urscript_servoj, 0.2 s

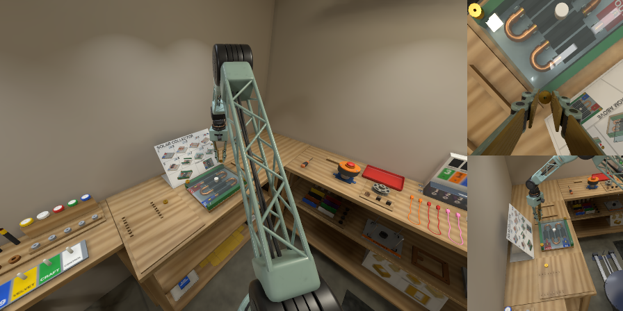R joints 32 49 82 0 49 -164, 799 -479 115, -1 0 -100, 74 67 -1, 26. Torso joints 158. Base. Camera 43 147 759, 60 -60 -53, -71 -71 0
servoj([0.5554, 0.8595, 1.4234, -0.0063, 0.8637, -2.8562])
rq_move(217)
set_torso([0.158])
set_base([0.000, 0.000, 0.0000])

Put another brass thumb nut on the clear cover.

servoj([0.5551, 0.8646, 1.4365, -0.0085, 0.8335, -2.8544])
rq_move(255)
